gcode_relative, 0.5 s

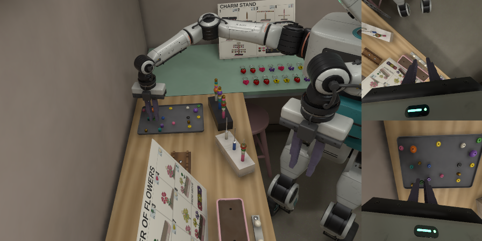R 426 -630 60, 1 0 -100, -49 87 -1, 15. L 520 20 298, 0 0 -100, 0 100 0, 30. Base. Camera 1020 138 864, -53 -54 -66, -66 75 -9

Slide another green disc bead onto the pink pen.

T1 G91 G1 X-8.1 Y106.8 Z38.2 A0.0 B0.0 C0.0 S0.3
